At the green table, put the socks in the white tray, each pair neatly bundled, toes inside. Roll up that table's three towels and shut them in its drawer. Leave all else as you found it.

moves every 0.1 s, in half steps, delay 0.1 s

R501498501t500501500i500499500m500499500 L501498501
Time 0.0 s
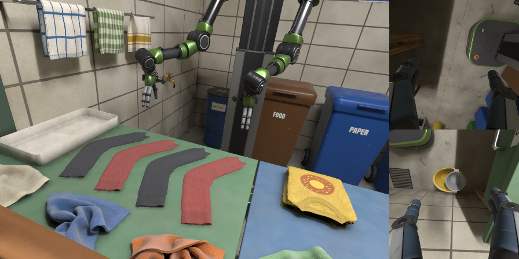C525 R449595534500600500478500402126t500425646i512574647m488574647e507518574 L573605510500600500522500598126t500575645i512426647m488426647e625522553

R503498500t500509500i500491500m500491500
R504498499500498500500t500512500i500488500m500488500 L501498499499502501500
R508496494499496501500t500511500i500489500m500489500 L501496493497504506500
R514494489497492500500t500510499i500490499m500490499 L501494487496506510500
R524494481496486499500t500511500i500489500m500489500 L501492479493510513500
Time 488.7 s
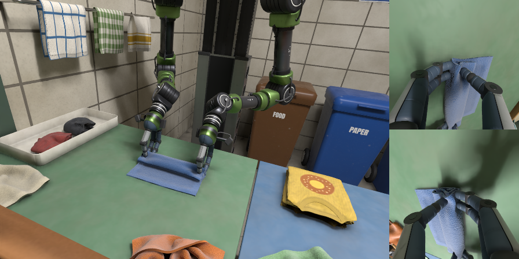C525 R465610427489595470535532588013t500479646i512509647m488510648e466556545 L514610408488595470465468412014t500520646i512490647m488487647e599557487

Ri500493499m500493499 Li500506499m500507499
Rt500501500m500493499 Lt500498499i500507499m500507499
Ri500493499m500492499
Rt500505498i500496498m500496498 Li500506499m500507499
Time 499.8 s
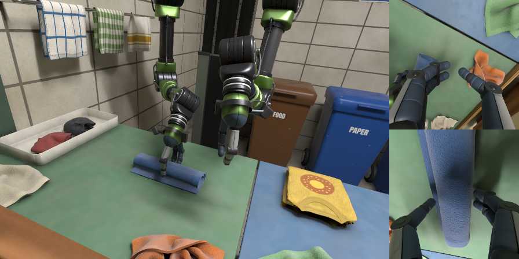C525 R487610406493598483536518591072t500455646i512544647m488544647e470562514 L523568363500600500497500400016t500517646i512484646m488484647e559558445

hold
R499498503
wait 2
R501498502498500501500t500508500i500492500m500492500
R501496502496500502500t500511500i500488500m500488500
R501496502495500503500t500512500i500488500m500488500
R500496500495500503500t500512500i500488500m500488500
R500496500495500503500t500513500i500488500m500488500
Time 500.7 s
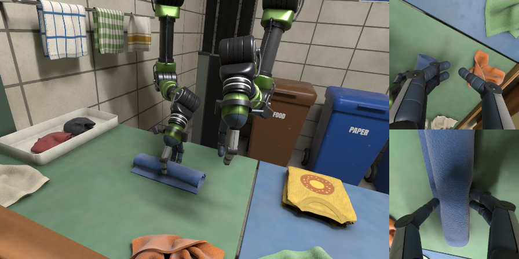C525 R487610406492598481536520591050t500466646i512533647m488533647e470562515 L523568363500600500497500400016t500517646i512484646m488484647e559558445

R500496500492500502500t500513500i500487500m500487500
R501494502492500502500t500502499i500498499m500498499
R501494502492500502500t500506498i500495499m500495499
R501492502491500505500t500511497i500492498m500492498
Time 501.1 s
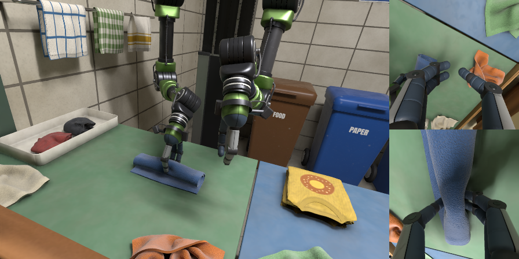C525 R487609406491597477536524590030t500476646i512524647m488524647e469562516 L523568363500600500497500400016t500517646i512484646m488484647e559558445

R501492502489500506500t500514496i500489498m500489498
R501492502489500506500t500510497
R501490502488500504500t500508497i500493498m500493498
R499490503488500504500m500494498
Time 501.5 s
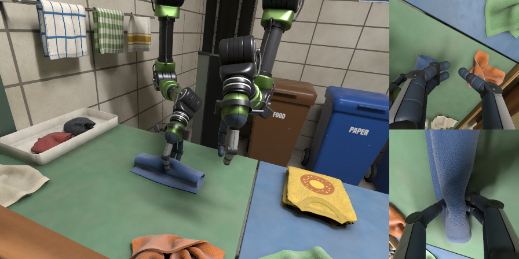C525 R487608406489595472535530589016t500484644i512517646m488517646e468562518 L523568363500600500497500400016t500517646i512484646m488484647e559558445

R500490504488500504500
R500492504491500505500
R502492504491500505500
R501492502490500503500
